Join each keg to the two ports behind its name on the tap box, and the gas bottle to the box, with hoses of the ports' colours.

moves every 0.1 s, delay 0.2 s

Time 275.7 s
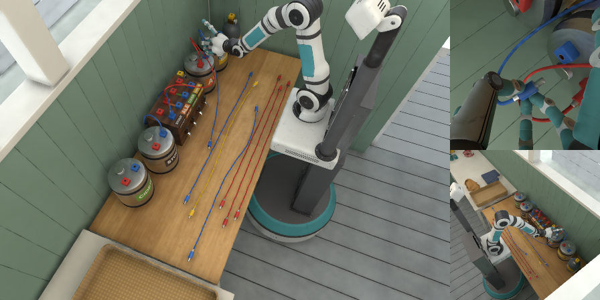C559 R477777575432540562434504425013t500486643i609464631m507513643r493513643l402468640e568673493

R498527503513494515500
R498526502513494515500
R500520501509496510500
R502513500
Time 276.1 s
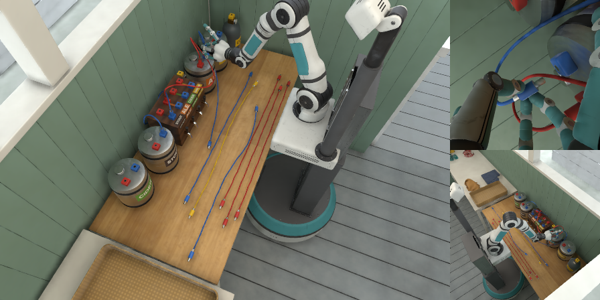C559 R476784576423519561439505421013t500486643i609464631m507513643r493513643l402468640e559680503

R502506499
R502505499
R501503500
R500503500
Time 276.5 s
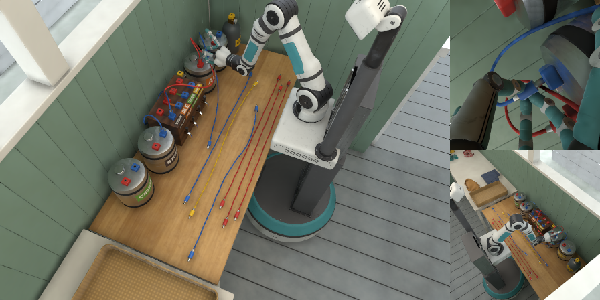C559 R476789576421511560440506420013t500486643i609464631m507513643r493513643l402468640e552688511

hold
hold
hold
R502503500499500501500
R502504500498500502500
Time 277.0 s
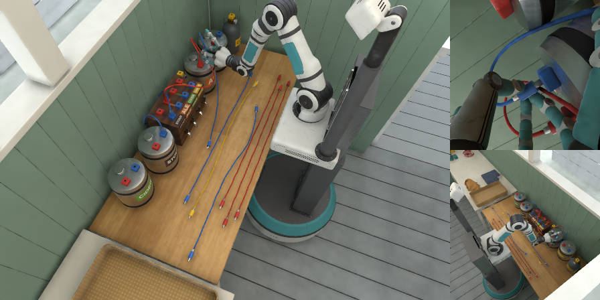C559 R476790576421511560440506420013t500486643i609464631m507513643r493513643l402468640e551689512

R502506500498500503500
R502506500498500503500
Ri504500497
Ri506501496
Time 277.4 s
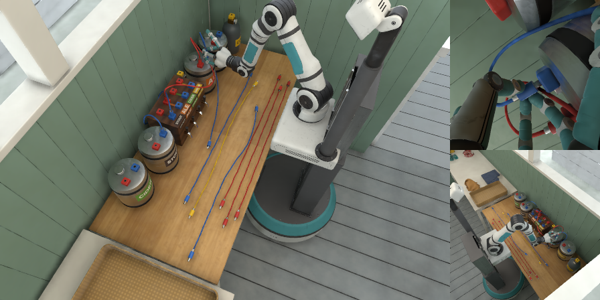C559 R476791576421508560440503420012t500486643i609463631m506513643r492513643l402468640e551690513

Ri507502496
Ri507502495
Ri501501499
R501505500498500500500i498499501m491478484
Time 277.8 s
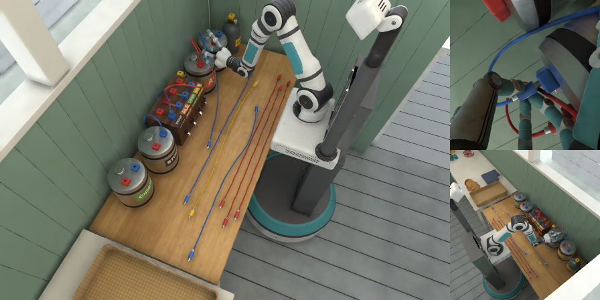C559 R476791576420508560440502420012t500486643i616464626m505513643r492512643l402468640e550690514

R501506500496500499500
R500504500498500498500i503497496
R499504499501500497500i504496495
R500505498503500499500
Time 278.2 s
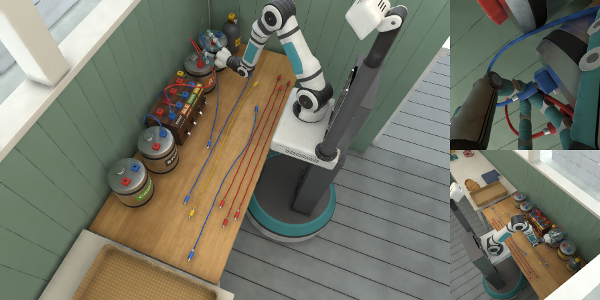C559 R476791576421510560440500420012t500486643i613464629m506513643r492512643l402468640e551690514

R501505498503500502500i503498496
R502505499501500503500i501501499
R501504500498500503500i501501499
R501504500497499500500
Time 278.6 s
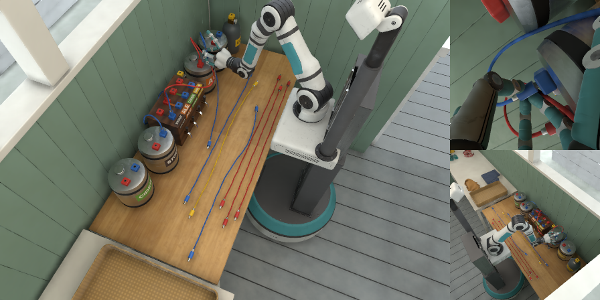C559 R476792576421506560440503420012t500486643i615461626m506513643r492512643l402468640e550691514

R500504499498499498500
R500504499499500498500
hold
hold
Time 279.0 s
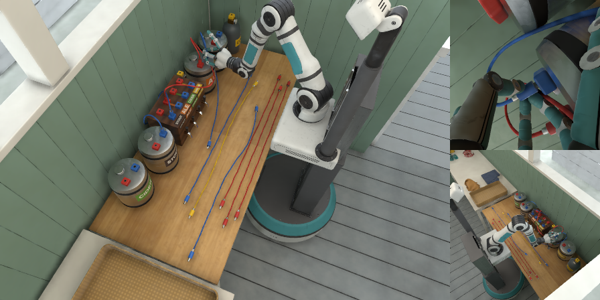C559 R476792576420507560440501420012t500486643i614462628m506513643r492512643l402468640e550691515

Rt500496498i504499496m506508499r494508499
Rt500484499
R500503499499500499500t500485498
R501500500t500484501i501500499m506507499r495508499
Rt500499503i499501501m510509502r496506502
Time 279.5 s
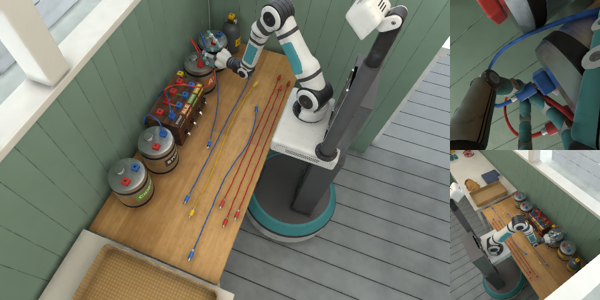C559 R476793576420508560440501420020t500482641i616462626m507516641r489516642l402468640e550692515

Rt500505503m512509502r497503502
Rt500508502i498501501m515511504r499501502
R501501498t500506501i497501502m516511505
Rt500503500i497501503m516511505
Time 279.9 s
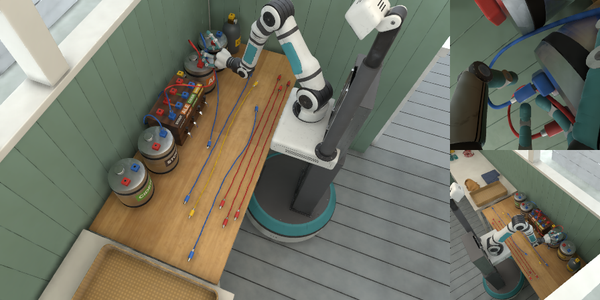C559 R476792577420508560440501420039t500474644i615463626m514524642r483524643l402468640e550691514

Rm513509505
Ri498500501m508506504
Ri498500501m502503502
Ri496501502m497500499
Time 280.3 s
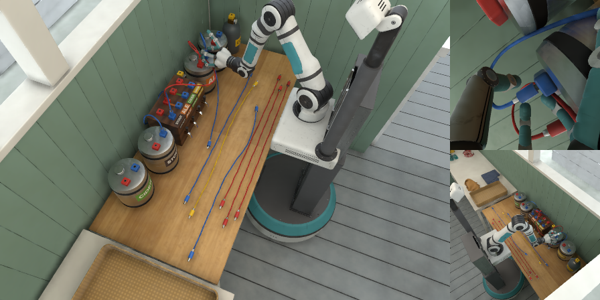C559 R476792577421508560440500420040t500478644i613463628m520527645r484523643l402468640e550691514

Ri496502503m494499497
Ri497503502
R500498498i501503500m498500498
R499495498500500499500i503503498m499500499
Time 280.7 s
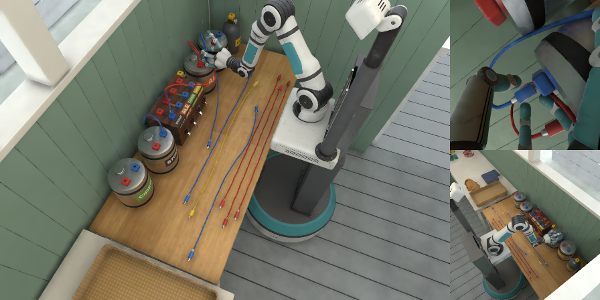C559 R476792576421509560440501420037t500478644i609463631m515525645r484523643l402468640e550691514

R499493498496501495500i506502496
R499494498492502490500
R499494499487504485500
R499495499484505481500i500497500
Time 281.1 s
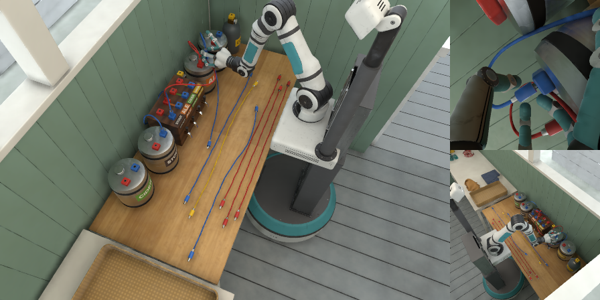C559 R476792576421513560440502420036t500478644i610465630m513524643r484523643l402468640e552689512

R499495499483505479500i499497500
R500496500486504483500t500498501r500499501
R500497500492502491500t500497502r501499502
Rt500497502r501499503
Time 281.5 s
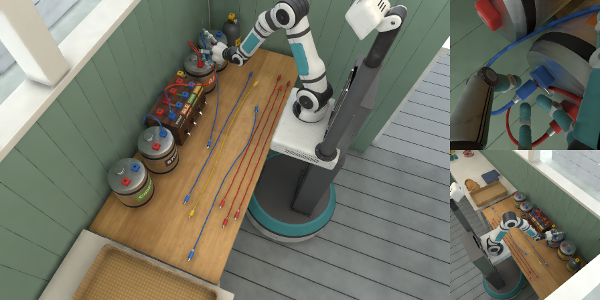C559 R475791576434548558435501424036t500478644i612464629m512524642r484523643l402468640e561677499

Rt500498501r501499502
Rt500498501
hold
R502498500
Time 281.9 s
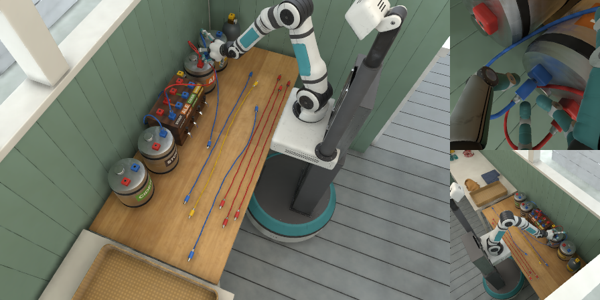C559 R475791576437554556434501425037t500475646i611464629m512524642r484522646l402468640e562677499

R501498500497500497500
R501498500493500492500
R499497501488500486500
R499497502484500481500
R499497502482500479500
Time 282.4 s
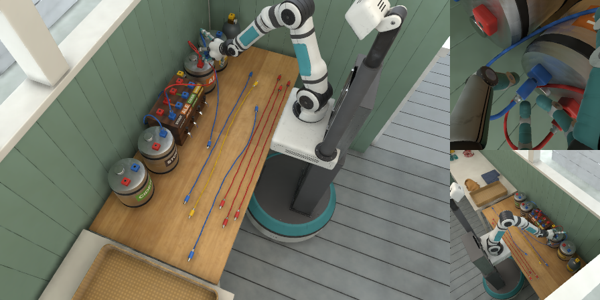C559 R476791576440559554434501425038t500474647i611464629m512524642r485522646l402468640e563676498

R499497502481500479500
R499498502480500478500
R499498502480500478500
R499499501482500480500
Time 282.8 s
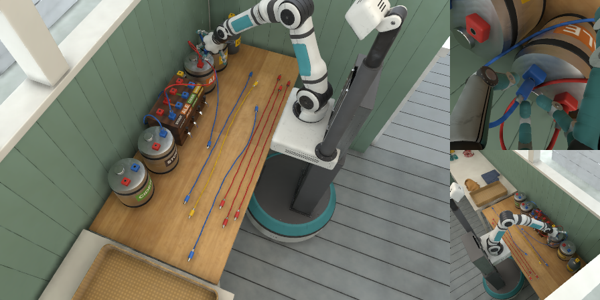C559 R475790576461585535434501425038t500474647i611464629m512524642r485522646l402468640e561677499

R499500501484500482500
R500500501489500488500
hold
R503499499499500499500
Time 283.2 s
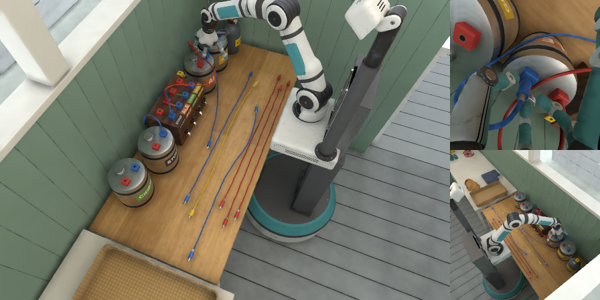C559 R475790576488599511434500425038t500474647i611464629m512525642r485522646l402468640e552686508

hold
hold
R500500500t500501500i501500500m508503504l489496492
Rt500504500m506500504r502497500l486495489
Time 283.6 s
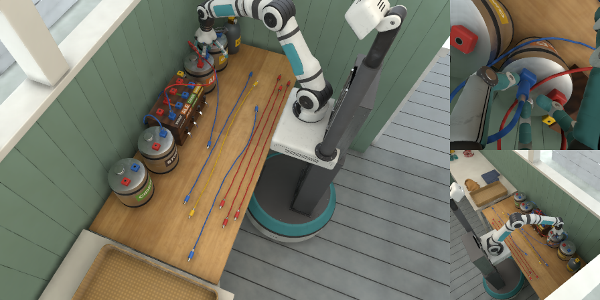C559 R475790576492599507434500425038t500474647i611464629m512525642r485522646l402468640e550688509

Rt500505500i501500500m504499503r502496500
Rt500505500m500497501r502496500
Rt500505500m498497500r502496500
Rt500505500m498496500r503496500
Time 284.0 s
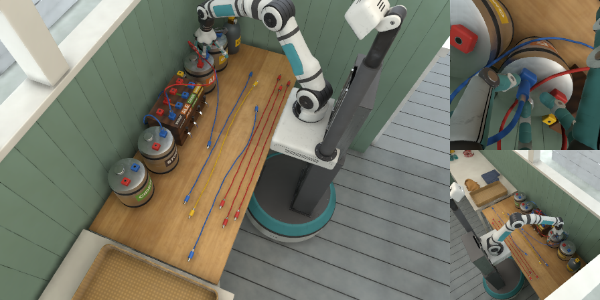C559 R475791577492599507434500425037t500477647i613464629m518525646r486520646l390464632e550688510

Rt500505500m497496500
Rt500505500r503496500
Rt500500499m497497500r503496500
Rm497496500r503496500
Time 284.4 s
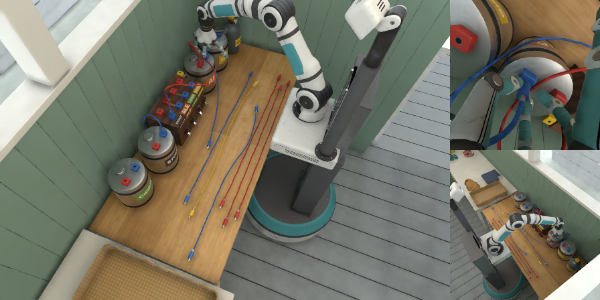C559 R475791577492599507434500425026t500483647i613464629m515521646r489515646l388464629e550688510

Rr503496500
Rm497496500r501500500
Rt500499500m497496500
Rm497496500
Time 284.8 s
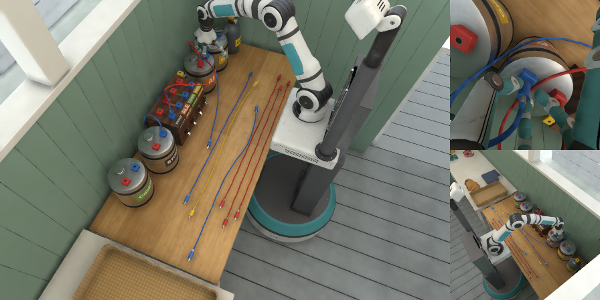C559 R475791577492599507434500425021t500482646i613464629m513518647r491512647l388464629e550688510

Rm497496500
Rm497496500
Rm497496500
Rm497496500
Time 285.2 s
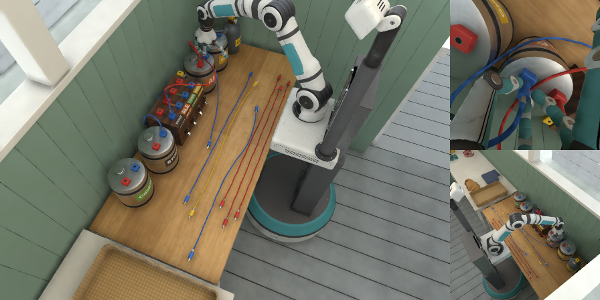C559 R475791577492599507434500425018t500481646i613464629m509513647r491513647l388464629e550688510

Rt500506498i499500501m496495497r504494497
Rt500520488i495501504m489484487r512483488l504501503
Rt500527482i494502505m485479482r515478483l506502505
Ri494502505l506502505
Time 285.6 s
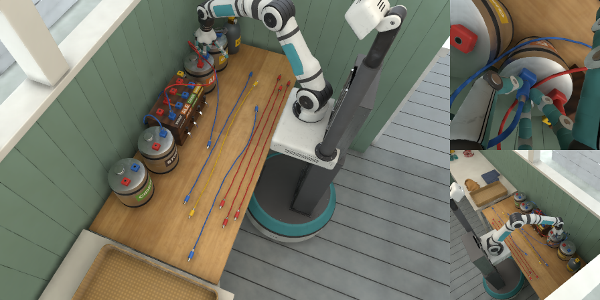C559 R475791576492599507434500425015t500482646i613464629m508510647r492512647l388464629e550688510

Ri494502505l506502505
Rt500524483i494502505l506502505
Ri494502504l506502504
Ri494502504l506502504
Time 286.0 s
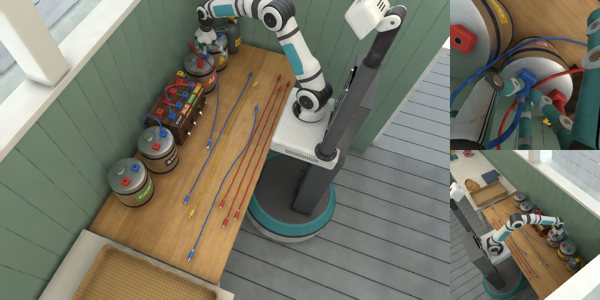C559 R475791576492599506434500425010t500484645i605466635m507509646r493511646l394466635e550688510

Ri494502504l506502504
Ri493502504l507502504
Ri496501502l505502503
Ri491503504l512504506
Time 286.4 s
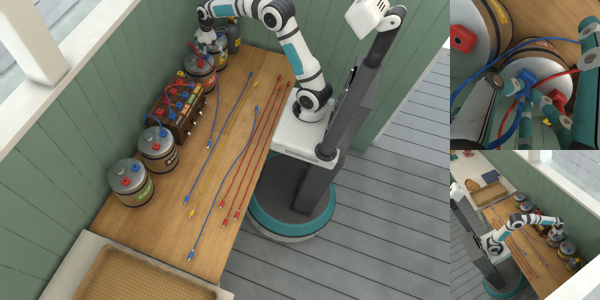C559 R475791576492599506434500425010t500484645i598468640m507509646r493511646l401468639e550688510

Ri483506507l521507509
Ri478507508l522507509
Ri478507507l522507507
Ri477507505l523507505
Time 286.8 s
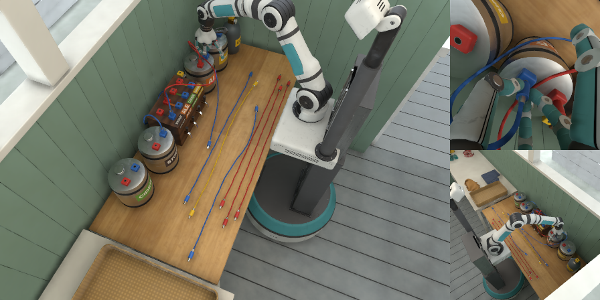C559 R475791576492599506434500425010t500484645i585472646m507509646r493511646l415472646e550688510

Ri477507503l523507503
Ri480507501l520507501
Ri485505499l515505500
hold
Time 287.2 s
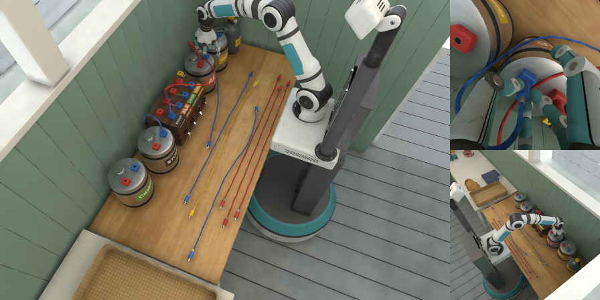C559 R475791576492600506434500425010t500484645i558481652m507509646r493511646l441480652e550688510

hold
R501490500
R501478500
R501461500
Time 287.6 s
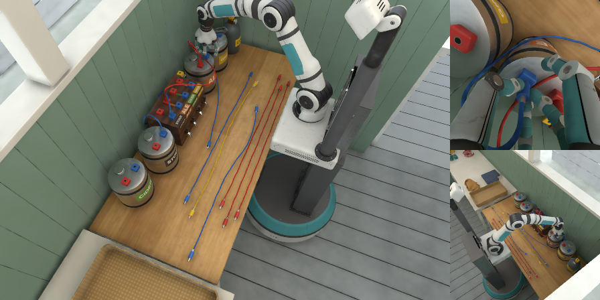C559 R475791576492600506434500425010t500485645i547485651m507509646r493511646l451484652e550688509

R501451497
R496446487500498500500
R491448473500496500500
R484461455501493500500
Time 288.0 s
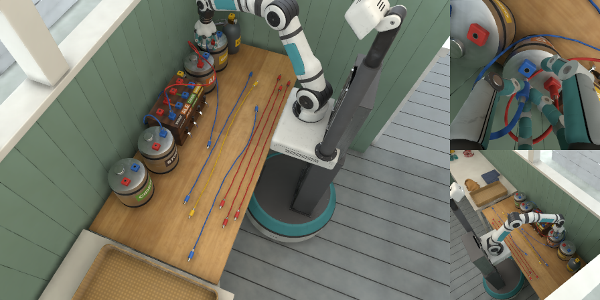C559 R475777576492599507434500425010t500485645i547485651m507509646r493511646l452484652e553685507

R479476441500491501500
R476487434500489501500
R476491433500489501500
R476495433500489500500
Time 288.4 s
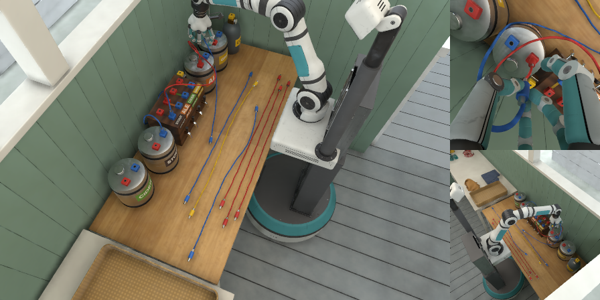C559 R468760559491599507442500419010t500485645i547485651m507509646r493511646l452484652e556679497

R476499434499489500500
R476502434499488500500
R477504434499488501500
R477507434499488501500
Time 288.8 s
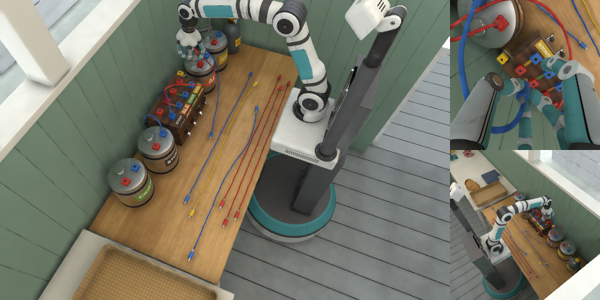C559 R457758531490599505456500410010t500485645i547485651m507509646r493511646l452484652e555677487

R478512438499489500500
R484528456498492500500
R492543476498496501500
R499546492497498501500
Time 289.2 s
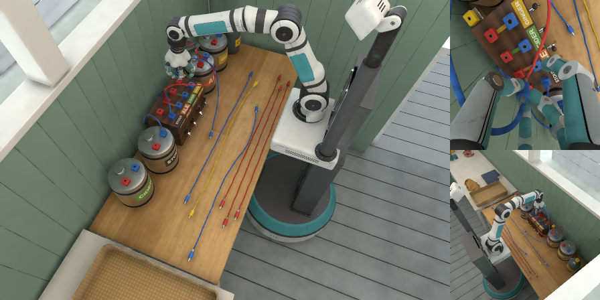C559 R445763500489599503473500404010t500485645i547485651m507509646r493511646l452484652e549679479

R501540499
R502531501
R501524500
R501514500
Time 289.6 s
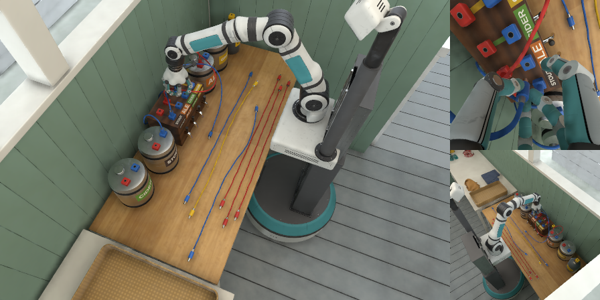C559 R444781496488599500476497403010t500485645i547485651m507509646r493511646l457483651e544681480

R500506501
hold
hold
hold
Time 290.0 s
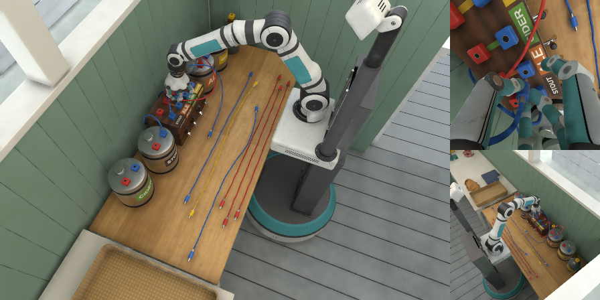C559 R444786496488599500475497403010t500485645i547485651m507509646r493511646l461484651e543682480

hold
R501509501500500500500
R501517501501500501500
R500518501
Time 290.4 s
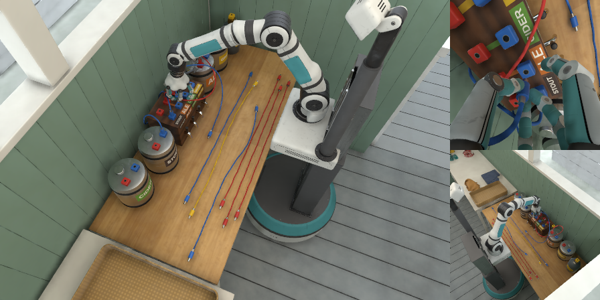C559 R444786496488599500475497403010t500485645i547485651m507509646r493511646l461484651e543682480

R499514501
R500510501
R501508502
R501508502
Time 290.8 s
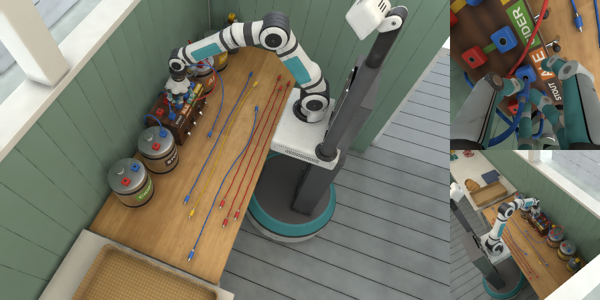C559 R444792496486599501475498403010t500485645i547485651m507509646r493511646l461484651e542683480

R500509502
hold
hold
hold
